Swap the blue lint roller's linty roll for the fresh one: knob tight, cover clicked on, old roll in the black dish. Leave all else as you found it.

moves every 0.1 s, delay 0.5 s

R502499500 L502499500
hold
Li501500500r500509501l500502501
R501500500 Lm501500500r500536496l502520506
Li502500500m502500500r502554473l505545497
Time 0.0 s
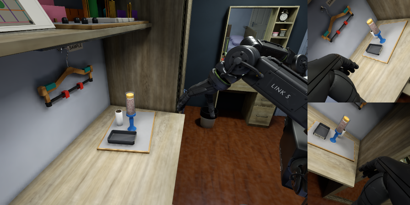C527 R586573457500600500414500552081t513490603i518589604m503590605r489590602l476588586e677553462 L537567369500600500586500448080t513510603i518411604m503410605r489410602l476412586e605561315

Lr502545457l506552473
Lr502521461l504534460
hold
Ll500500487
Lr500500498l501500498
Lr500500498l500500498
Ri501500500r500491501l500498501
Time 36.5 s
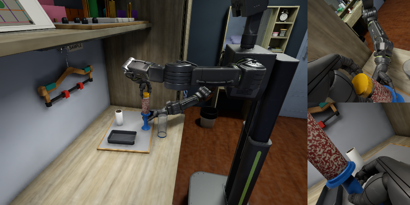C527 R490639470440525424421500562018t512522604i519552606m506553605r491536547l482535543e595622532 L490598468500600500440500420048t513492605i520430605m505430605r491466556l482468550e523546398

L501500500500499501500t500493500i500509500m500509500
L501500500500496500500t500489500i500511500m500511500
L501499500500490500500t500489500i500505500m500505500
L501499500500481500500t500499499i499500499m500501499
L500500500500464501500t501496498i499502499m500503498r500500499l500500499e508489470
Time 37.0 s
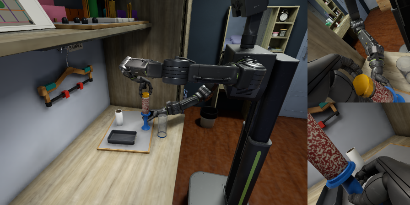C527 R490639470440525424421500562018t512522604i519552606m506553605r491536547l482535543e595622532 L490597469500600500429500430048t513492605i520430605m505430605r491466556l482468550e522545402

L501500499500448501500t501492498i499506499m500506498r500500497l501500498
L501499499500437500500t501490498e517471460
L501498499501433500500t501489499i499507500m499507499l501499498
L502498501502435500500i499507499r500500498l501500498
L502499502502438501500r500500498e520429516
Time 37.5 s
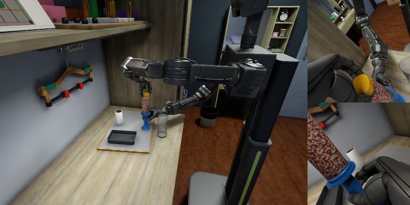C527 R490639470440525424421500562018t512522604i519552606m506553605r491536547l482535543e595622532 L490597469500600500439500421037t512486605i520436605m506436606r491466556l482468550e523544400

L502499501502445500500t500489498r500500498l500500498e521423538
L502499499501452500500t500488498r500500498l500500498e518438540
Rt496527489m499487494 L502499498501458499500e510468526
L501499499500460500500r500500498l500499498e500496509
R501502501501500500500 L500499500500453501500e490518499
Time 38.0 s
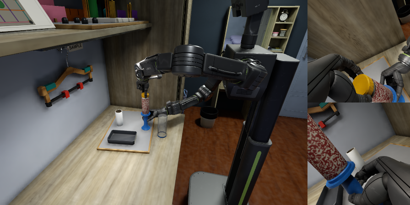C527 R490639469440525424421500562018t512522604i519552606m506553605r491536547l482535543e595622532 L490597468500600498522499403034t513485605i520438605m505438605r491466552l483467547e529532386

L499499501500443501500e482533501
L498499501501435502500r500499499l500499499e480531515
L499499500501431501500e485515536
R501501501 L500499500500430501500e492499555
L502499501499430500500e502485570
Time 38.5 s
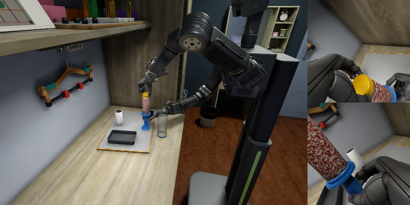C527 R490639470440525424421500562018t512522604i519552606m506553605r491536547l482535543e595622532 L491597468501600499577498437034t512485604i520438605m505438605r492467549l482467544e535511397

L502499501499430501500r500499499l500499500e506488571
L502498501499432501500e510492569
L501498501499450501500e509497551
L501498501500471500500
hold
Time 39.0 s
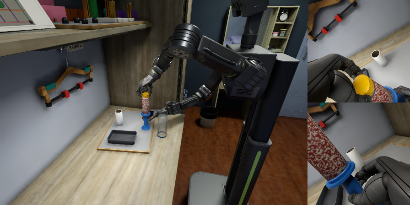C527 R490639470441526424421500562018t512522604i519552606m506553605r491536547l482535543e595622532 L490597468501600501597499523034t512485604i520438605m505438605r492466548l482465543e529519405

hold
Rt497528490
hold
L501499500499501500500t500493499i500503499m500503499
L501499500499502500500t500499500i500501500m500501500
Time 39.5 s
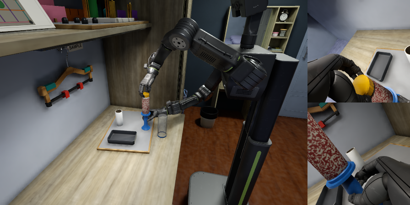C527 R490639470441526424421500562018t512522604i519552606m506553605r491536547l482535543e595622532 L490597469500600500557500582034t512485604i520438605m505438605r492465547l482465543e532515429

L501499499500505500500t500501500i500499500m500499500
L501499499500510500500t500501500i500498500m500498500
L501499499500522500500t500502500i500498500m500498500
L501500499500540500500t500502500i500497500m500497500
L501500500500556500500t500506500i500494500m500494500r500500501l500500501e498495455
L502500500500565500500t501504500r500501503l500502504e492509436
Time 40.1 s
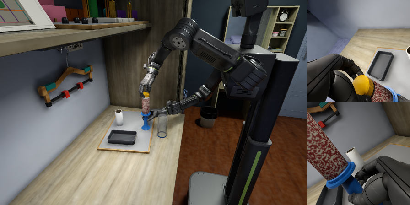C527 R490639470441526424421500562018t512522605i519552606m506553605r491536547l482535543e595622532 L490597469500600500556500583035t512486604i520438605m505438605r492465547l482465543e532515429

L503500500501569499500l500501503e488529421
L502500499501570500500t501500500r500501505l501502504e491536419
L500499498501570500500t500499500l501501503e497539425
L500499498501570501500r500500504
Rt498528489 L501499499501569501500r500500502
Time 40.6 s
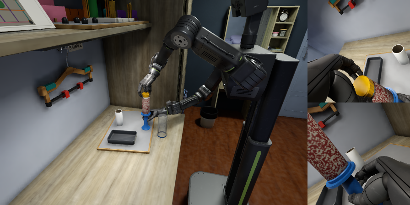C527 R490639470441526424421500562018t512522605i519552606m506553605r491536547l482535543e595622532 L490597469500600500583500555043t512490605i520434605m505434606r492465548l482465543e532513421

L500499500502565501500m501500500r500500502l500500501
L499498501502562501500l500500501e499531479
L498498501502561500500
L499499500502562500500
L500499500502565499500
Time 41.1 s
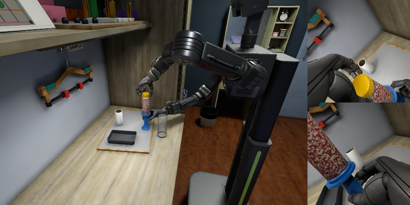C527 R490639470441526424421500562018t512522605i519552606m506553605r491536547l482535543e595622532 L490597469502600499592498460049t513492605i520430605m505430606r492466554l482467549e530524392

L501499501502568499500e484536529
L502499502502570499500
L502500502502570499500e484506557
L502499502502553499500e490494548
L501498501501531500500
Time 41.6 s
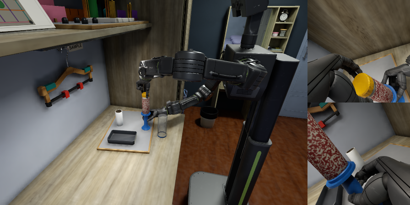C527 R490639470441526424421500562018t512522605i519552606m506553605r491536547l482535543e595622532 L490597468500600497525497403048t513491605i520430605m506430606r492466555l482467550e529537383

R501501500
hold
hold
hold
L501500500500498500500t500496500i500505500m500505500
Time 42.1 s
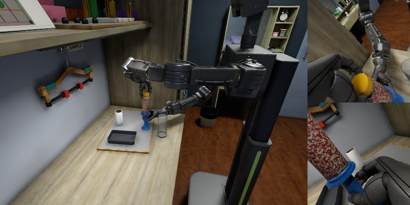C527 R490639470441526424421500562018t512522605i519552606m506553605r491536547l482535543e595622532 L490597468501600500436500423048t513491605i520430605m506430606r492466555l482467550e523546399

L501500500500496500500t500490500i500510500m500511500
L501500500500490500500t500488500i500511500m500511500
L501499500500481500500t500497500i500501500m500501499
L501500500500464501500t501495499i499500500m499501498r500500498l500500499e508489470
L501500500500448501500t501490498i499502499m499503498l501500498
